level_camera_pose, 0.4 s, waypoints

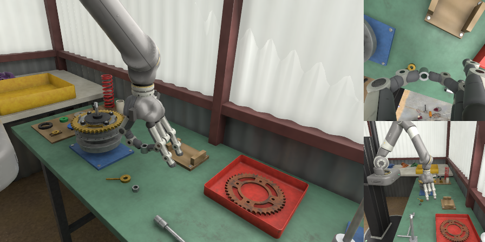R -94 394 612, 0 100 0, 94 0 -35, 18, tips 0 -23 157, 30 100 175, 0 19 159, -30 101 174. Base. Camera 1243, 2 44 90, 100 -5 0
R476598403500600500594500465018t500500500i500500500m500500500r500500500 B500500500

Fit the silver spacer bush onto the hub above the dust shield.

R454578421500600500583500445004t500504498m500492496r500506495
